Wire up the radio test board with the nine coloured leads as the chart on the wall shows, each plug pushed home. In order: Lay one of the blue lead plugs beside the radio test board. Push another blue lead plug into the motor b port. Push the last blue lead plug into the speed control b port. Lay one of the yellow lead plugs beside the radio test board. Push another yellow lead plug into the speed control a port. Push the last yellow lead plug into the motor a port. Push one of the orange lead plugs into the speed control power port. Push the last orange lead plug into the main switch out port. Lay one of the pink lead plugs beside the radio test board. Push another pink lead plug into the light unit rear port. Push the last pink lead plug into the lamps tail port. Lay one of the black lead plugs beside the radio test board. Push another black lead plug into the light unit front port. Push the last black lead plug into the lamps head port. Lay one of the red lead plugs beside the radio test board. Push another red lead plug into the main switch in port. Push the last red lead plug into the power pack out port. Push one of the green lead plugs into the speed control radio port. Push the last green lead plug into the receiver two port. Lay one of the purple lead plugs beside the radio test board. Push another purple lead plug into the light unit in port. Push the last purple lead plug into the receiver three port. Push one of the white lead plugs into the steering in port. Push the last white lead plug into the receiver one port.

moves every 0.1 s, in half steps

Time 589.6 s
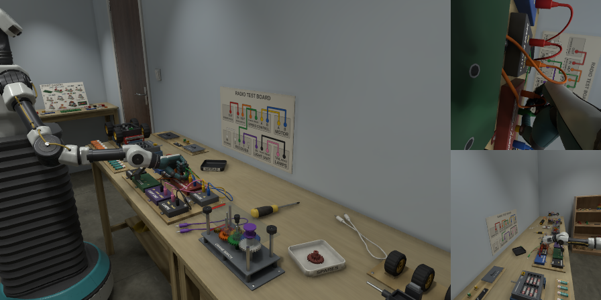C518 R457625534579554472538493592000t516536606i518557609m507545562r490543556l478541551e333586514

R495496504
R495494504
R495496504
R495500504
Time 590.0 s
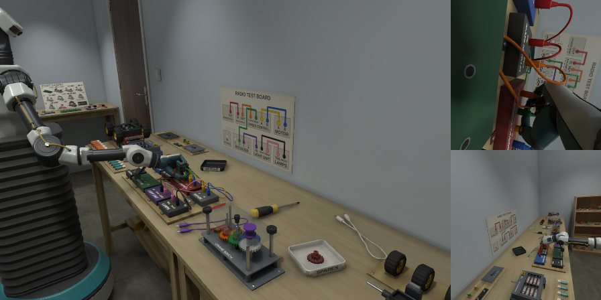C518 R457625535579555472538493592000t516536607i518556609m507545562r490543556l478541551e333586514

R495506504
hold
hold
R496504502t505525482
R496502502t504519488i504481487m500499503r500499502l500500501
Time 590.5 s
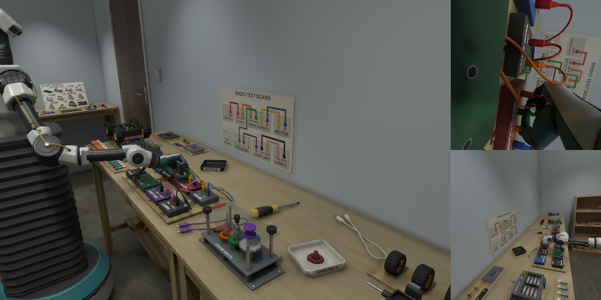C518 R457625535579554472538493592000t516536607i518556609m507545562r490543556l478541551e333586514

Rt502506496i501495495m500499506r500499504l501498505
Rt501496500i499506499m499499509r500497507
Rt501494500i499508499m499499509r500498507l501499506
Rt502494501i499507500m500500507
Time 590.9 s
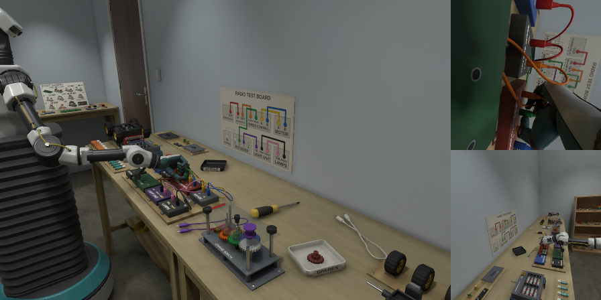C518 R457626535579555472538493592007t517531606i518563607m506543573r490540564l479539558e333586514

Rt501497500i500503500m500500505r500500503l500500502
Rr500500503l500500501
Rt500501500i500499500
R494486505
R486468513
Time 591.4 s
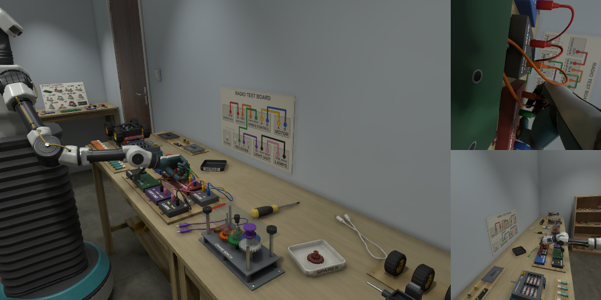C518 R457625535579555472538493592008t518530607i518564608m506543576r490540567l479539559e333586514

R484442519
R487416524m500501500r500500499
R497400526m500501499
R510392526m500500498
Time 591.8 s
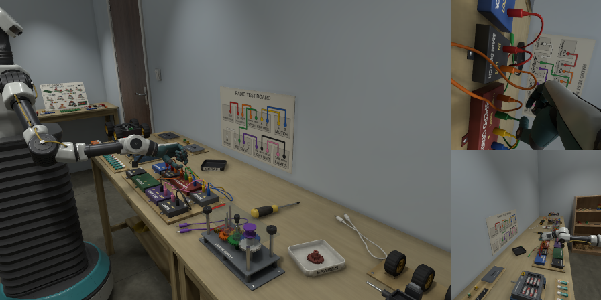C518 R455611539579555472538493592008t518531607i518564608m506544576r490540566l479539559e332582509

R516398530505504502500
R515408535513506509500
R505422548525512519500
R495432564537516531500
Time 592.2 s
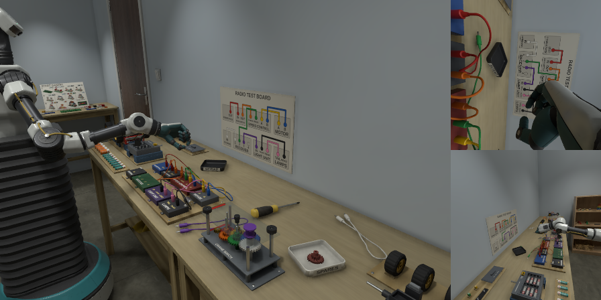C518 R458593546574562473542488590008t518531607i518563608m506543574r490540566l479539559e339578511

R487450575545520538500
R482462578549522543500
R479474577550522545500
R476482576550520545500
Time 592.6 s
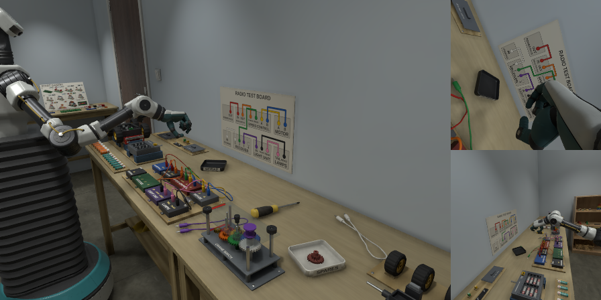C518 R454587562550586489560475576008t518531607i518563608m506543574r490540566l479539559e347578523

R475488574549520547500
R473492573547518548500
R474494575544516550500
R472496576543516553500
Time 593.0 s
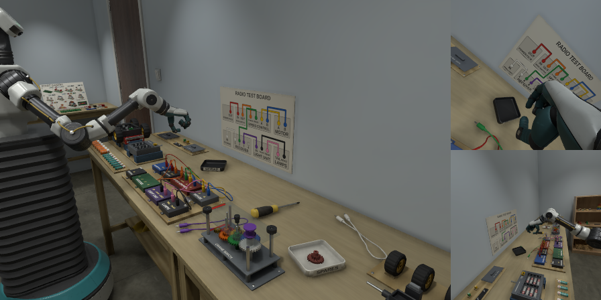C518 R449586577518597515577476559008t518531607i518563608m506543574r490540566l479539559e352577533

R472496576540514552500
R473498573537512549500
R476498565531508545500
R479498554523506540500
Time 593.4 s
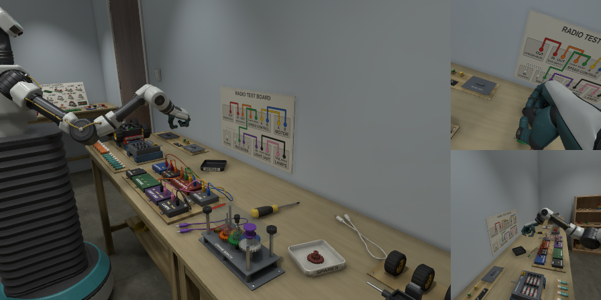C518 R443586593487591539588492547008t518531607i518563608m506543574r490540566l479539559e356575543

R484496541516504528500
hold
R495496504502500504500
R497496499500500500500
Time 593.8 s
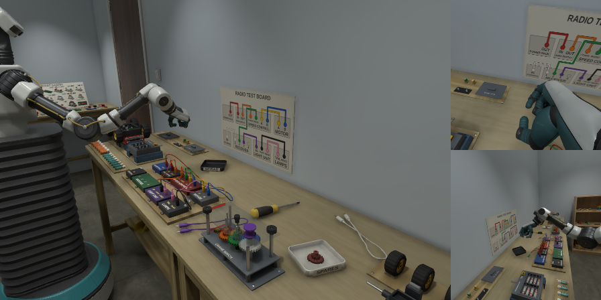C518 R440586598476586546589500546008t518531607i518563608m506543574r490540566l479539559e357574547

hold
hold
B500494500
B499483500
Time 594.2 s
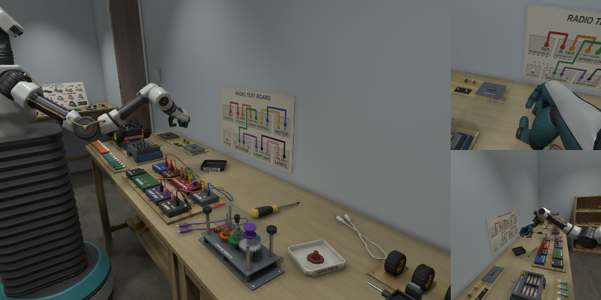C518 R441586598476586546589500546008t518531607i518563608m506543574r490540566l479539559e358574546

B499471501
B498463501
B498459501
B498460501
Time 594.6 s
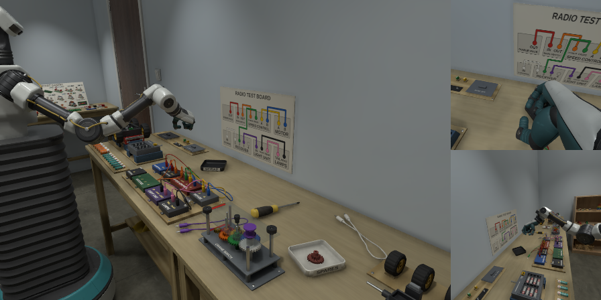C518 R449587585476586546589500546008t518531607i518563608m506543574r490540566l479539559e365574534

B499464501
B499473501
B500484500
hold
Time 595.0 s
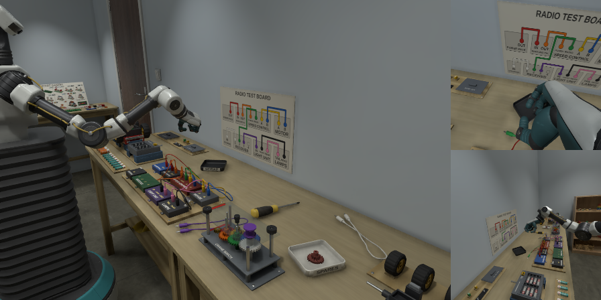C518 R455587576476586546589500546008t518531607i518563608m506543574r490540566l479539559e372574525

hold
hold
hold
hold
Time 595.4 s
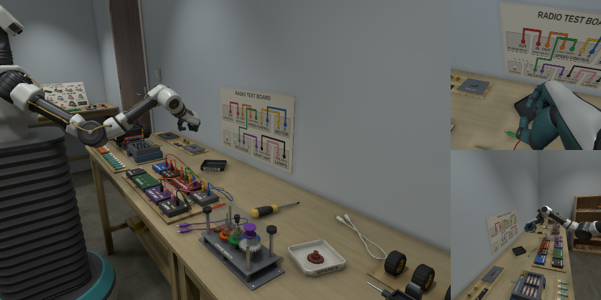C518 R454586577476586545589500546008t518531607i518563608m506543574r490540566l479539559e372574525

hold
hold
hold
hold
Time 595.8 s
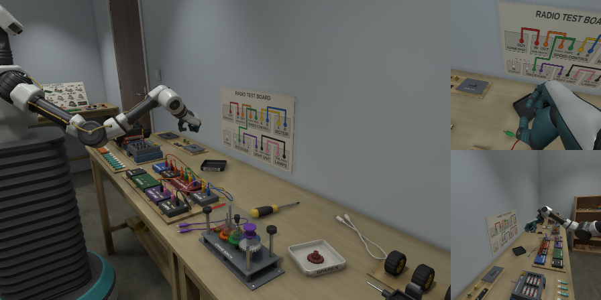C518 R455586576476586546589500546008t518531607i518563608m506543574r490540566l479539559e372574524

hold
hold
R497522499
R497550499502498499500
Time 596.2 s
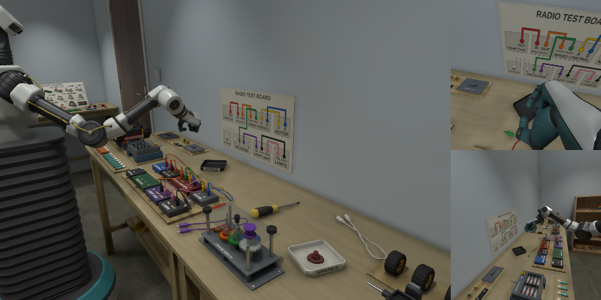C518 R455588576477586545589500546008t518531607i518563608m506543574r490540566l479539559e372574524

R497580499503498501500
R497594499
R497602499
R498598501
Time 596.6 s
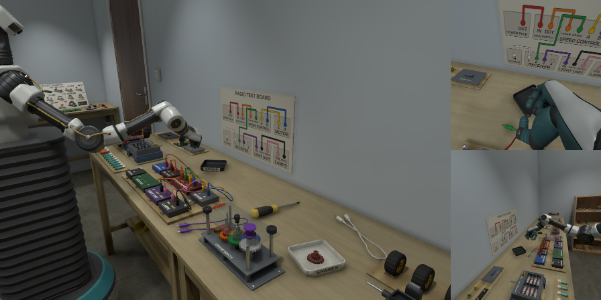C518 R455606576475585546588500547008t518531607i518563608m506543574r490540566l479539559e368579524

R497588499
R496574500
R496558500499502498500
R496544502497502499500
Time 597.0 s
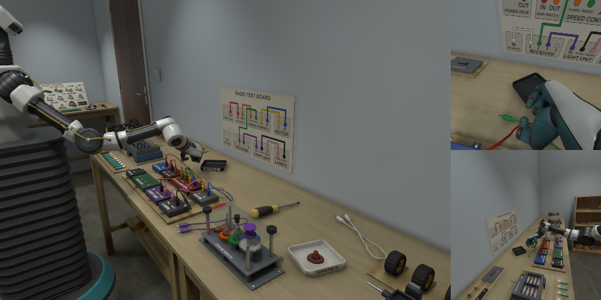C518 R455622576476585546588500547008t518531607i518563608m506543574r490540566l479539559e367582527

R498524501
R498506501
hold
hold
R486512518500498500500
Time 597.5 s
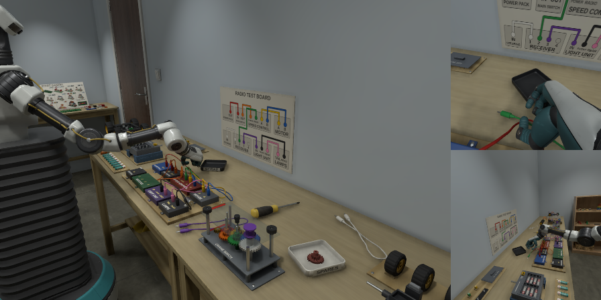C518 R455626576476586546589500546008t518531607i518563608m506543574r490540566l479539559e366582528

R477530535500496500500
R472540544500496500500
R476534538
R484528523499498498500
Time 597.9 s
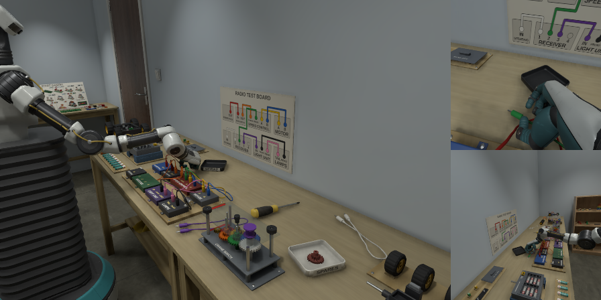C518 R451633583475586545588500548008t518531607i518563608m506543574r490540566l479539559e364585532

R491522509
R495512504
R494504505
R495498507
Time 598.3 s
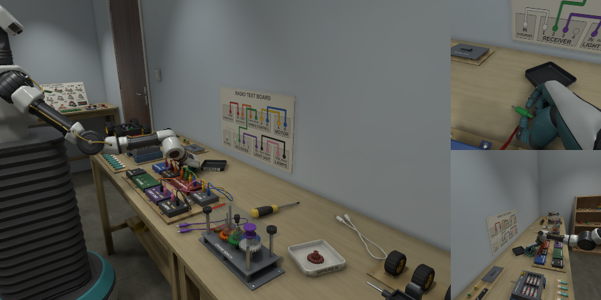C518 R450637584475586545587500549008t518531607i518563608m506543574r490540566l479539559e364585534

Rt499500500
hold
hold
R496496502t500499500
R495496503
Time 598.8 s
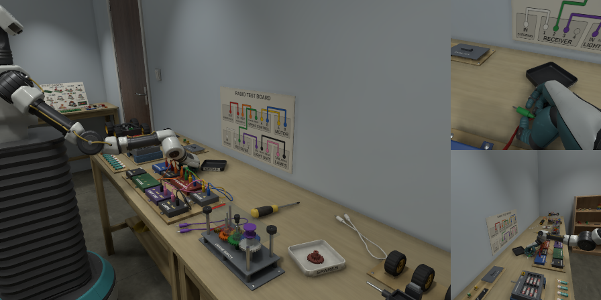C518 R450637585475586545587500549008t517531606i518563608m506543574r490540566l479539559e363585534

hold
hold
R496496502
hold
